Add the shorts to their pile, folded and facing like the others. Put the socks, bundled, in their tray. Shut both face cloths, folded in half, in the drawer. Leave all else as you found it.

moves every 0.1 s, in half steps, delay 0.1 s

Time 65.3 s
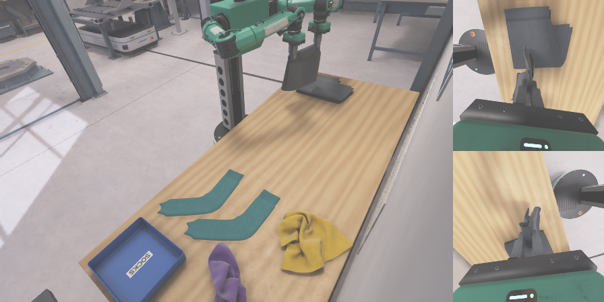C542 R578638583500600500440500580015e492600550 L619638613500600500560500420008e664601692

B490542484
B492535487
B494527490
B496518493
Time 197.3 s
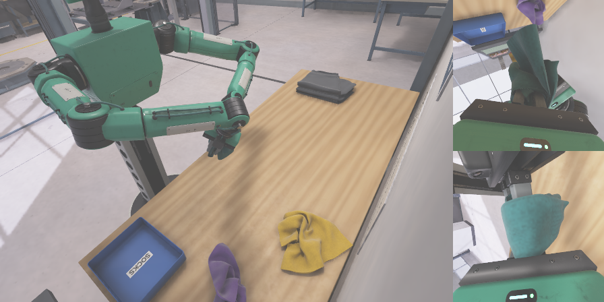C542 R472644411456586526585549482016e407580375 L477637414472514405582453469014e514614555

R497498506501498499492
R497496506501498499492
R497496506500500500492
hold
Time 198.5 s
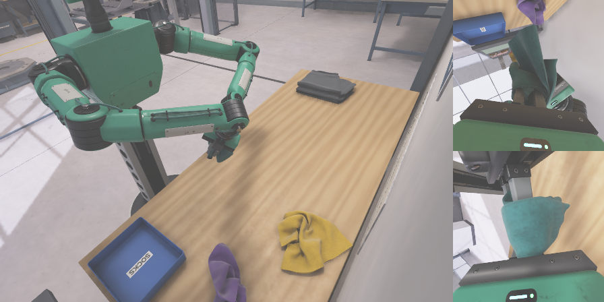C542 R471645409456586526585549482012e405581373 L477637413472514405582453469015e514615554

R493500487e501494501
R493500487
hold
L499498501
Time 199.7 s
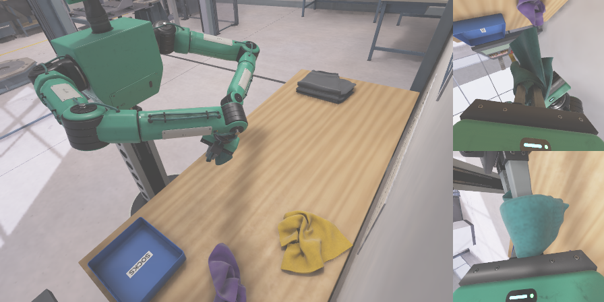C542 R470645406456586526585549482012e405580373 L477637413472514405582453469012e514615555

hold
hold
hold
L497498500500500500503
hold
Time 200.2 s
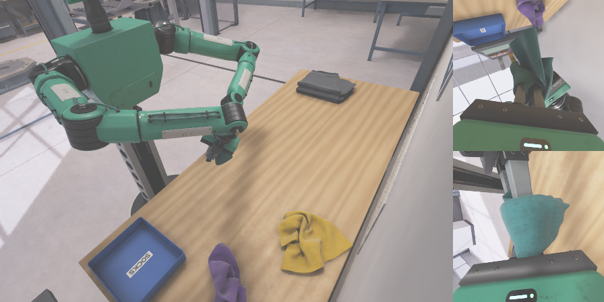C542 R470645406456586526585549482012e405580373 L477637413472514405582453469015e514615555

hold
L497498500500500500497
hold
hold
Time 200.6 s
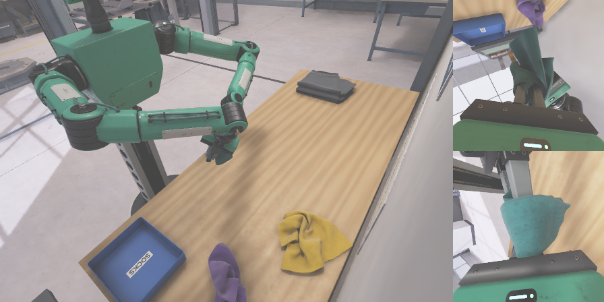C542 R470645406456586526585549482012e405580373 L477637413472514405583453469012e514615554

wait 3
R495498491 L496498501500500500503
R492500483
R489502480 L497498500
R489502480 L497498500500500497497
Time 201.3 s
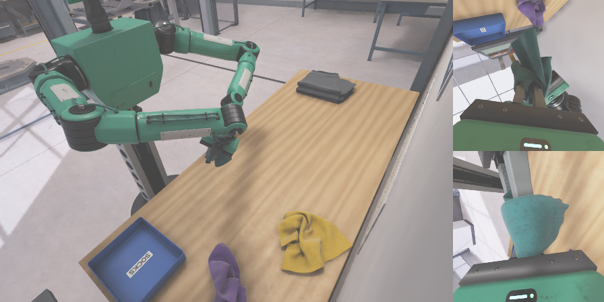C542 R469645403456586526585550482012e403580372 L477637413472514405583453469015e514615554

R491502478
R492500480 L497498500500500500500
R491500481
R491502481
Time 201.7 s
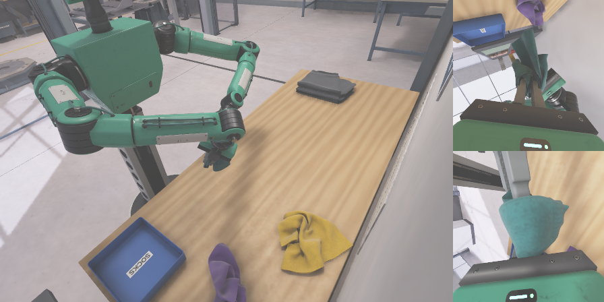C542 R468646399456586526585549482012e401580370 L477637413472514405582453469012e514614554

R491502478
R492500480 L496498501500500500503
R491500481
R491502481
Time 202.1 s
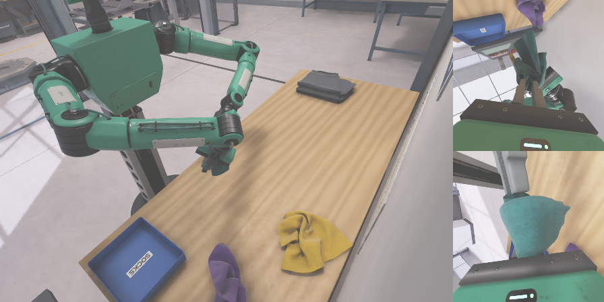C542 R467647394456586526585549482012e400581369 L477637413472514405582453469015e514614554

R491502481
R492500480
R491500478
R491500481
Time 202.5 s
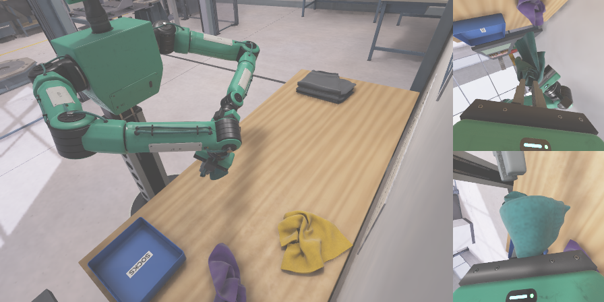C542 R465647390456586526585550482012e398581368 L477637413472514405582453469015e514614554

R493500490
hold
L499498501
hold
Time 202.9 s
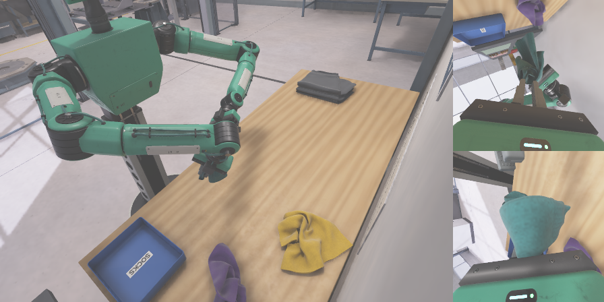C542 R465648388456586526585549482012e397582367 L477637413472514405582453469015e514614555

hold
hold
R499498501
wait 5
R472506479495504489500
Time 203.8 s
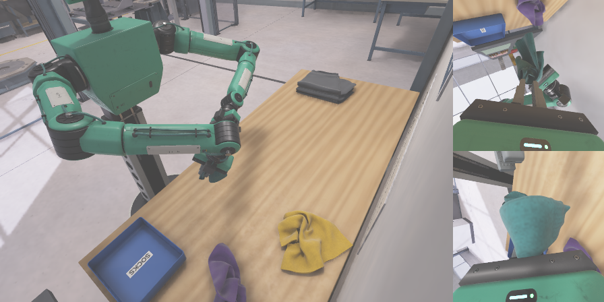C542 R465648388456586526585549482012e398582367 L477637413472514405582453469015e514614555

R448514459487510477500e418482448
R436516450485514473500
R437516450485514473500
R441516451485514473500
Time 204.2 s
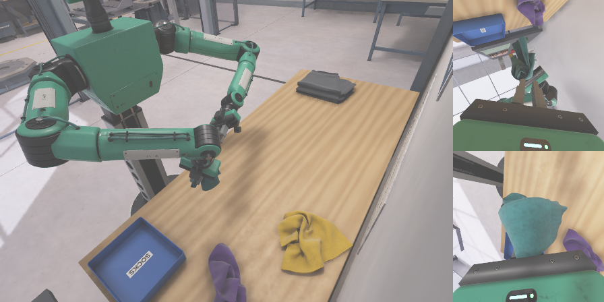C542 R455651380472594521590533471012e376578356 L477637413472514405582453469015e514614555

R444514451485512473500
R444514451487512474500
R441514451487514474500e399500480
R441516451485514473500e396502485
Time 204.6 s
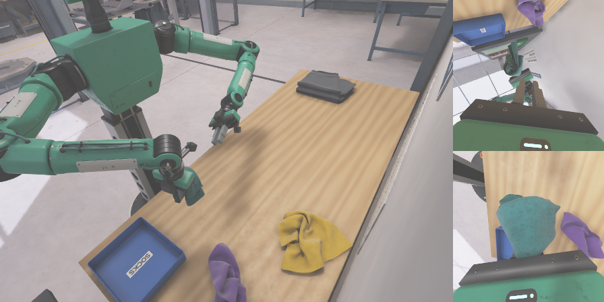C542 R442655369493599512591511460012e353578349 L477637413472514405582453469015e514614555

R441514451485514473500e400506493
R442516453485512473500
R445518453484512474500
R448522459482512475500
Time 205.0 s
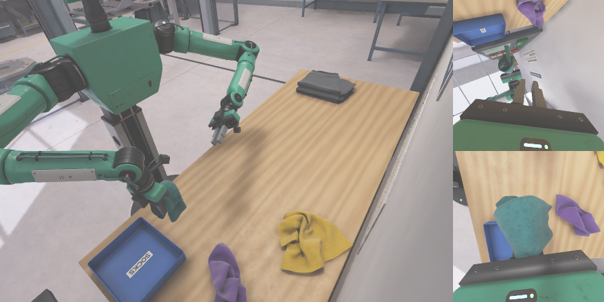C542 R429659358515599500586487451011e329580349 L477637413472514405582453469015e514614554

R449526463481510477500
R450528467479510478500
R453530470479510478500
R451532472481508477500
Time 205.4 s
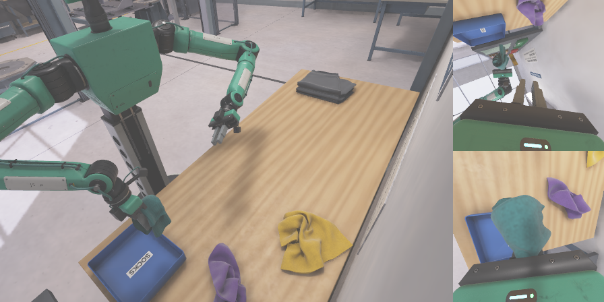C542 R418665349531594484578466448011e311585352 L477637413472514405582453469015e514614554

R450530470481508477500
R451530472479510478500
R454530472479510478500
R457530472481508477500
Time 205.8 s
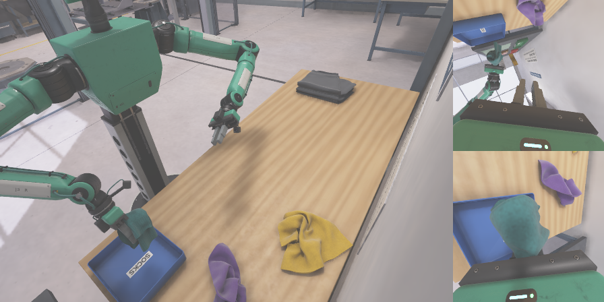C542 R408673343544584468567446450011e297588358 L477637413472514405582453469015e514614554

R464532476482508478500
R474536484486504485500
R485540490
R495542494496500496500e510528499
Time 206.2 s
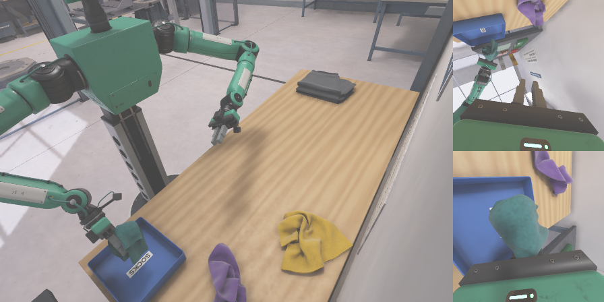C542 R400681338553574458557432454011e293591360 L477637413472514405582453469015e514614554

R500542497e506542503
R500526500e500536506
R499508501499502499500e501514501
hold
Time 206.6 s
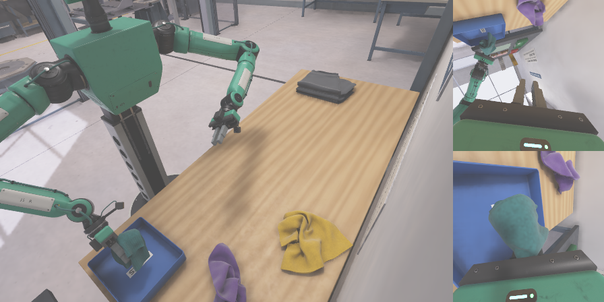C542 R400689337554572457556431455011e293597361 L477637413472514405582453469015e514614554

hold
hold
hold
hold
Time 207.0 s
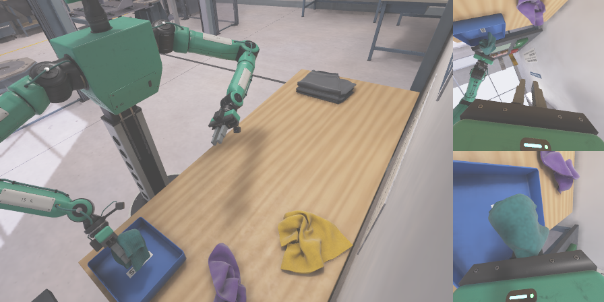C542 R400689337554572456556431455011e293597361 L477637413472514405582453469015e514614554

R501496504
hold
hold
hold
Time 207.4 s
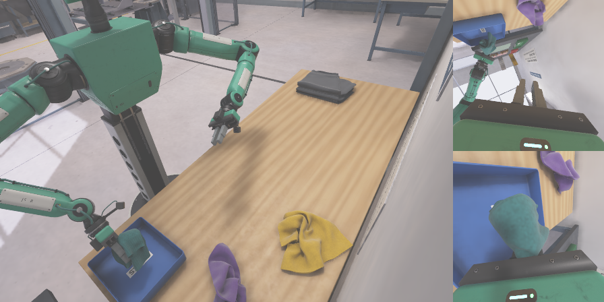C542 R401689337554572456556431455011e293597361 L477637413472514405582453469015e514614554

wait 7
R509514495
R520532487
R525534482e526538495
R525530482e521540499
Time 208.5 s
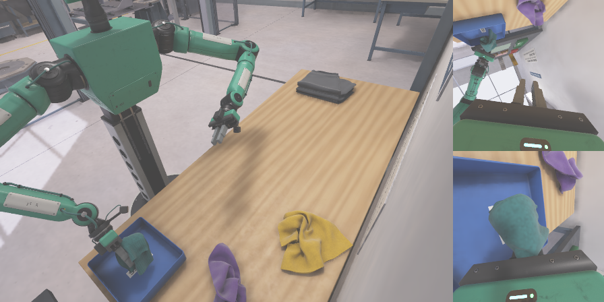C542 R404694334554572457556431455011e297602360 L477637413472514405582453469015e514614554

R522524482e521536499
R520518484e520532501
R519518488e520530501
R517516489e517526501
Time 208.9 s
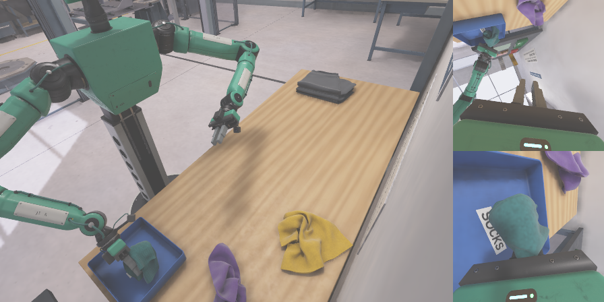C542 R409700330554572457556431455011e301609360 L477637413472514405582453469015e514614554

R514514489e517524501
R513512491e514520500
R512512492e513520502
R510510493e511520503
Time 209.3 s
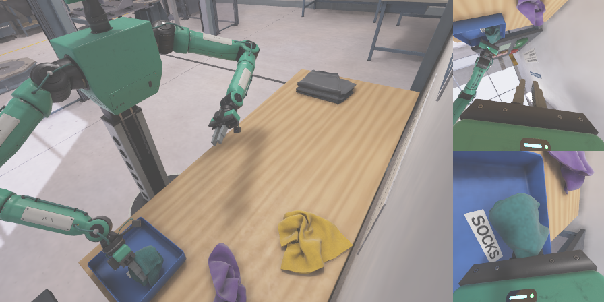C542 R412703327554572457556431455011e304614360 L477637413472514405582453469015e514614554

R506506497
hold
hold
hold
R500494503500500500510
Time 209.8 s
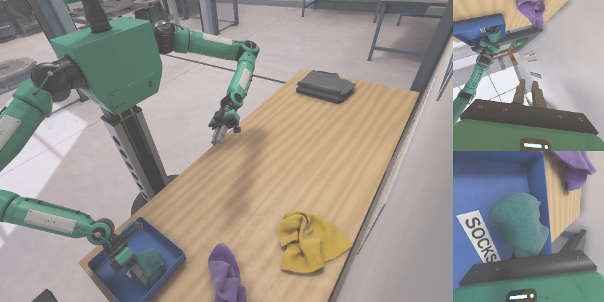C542 R413704327554572457556431455011e305615360 L477637413472514405582453469015e514614554

R500492503500500500519e497506503
R499492501e496508504
R499492501499500499515e498508504
R500490500e498506504
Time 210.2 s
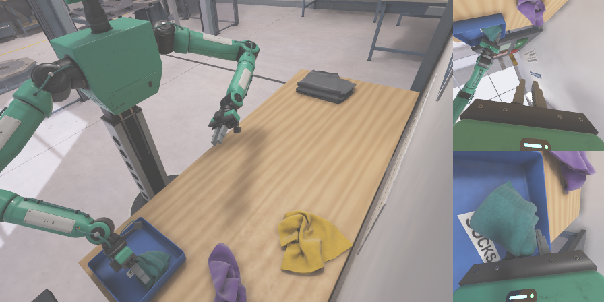C542 R413703327554572456556430455046e304616361 L477637413472514405582453469015e514614554

R497490503e496506504
R487482507e484500507
R476474512500500500503e473492509
R473466515e470482506
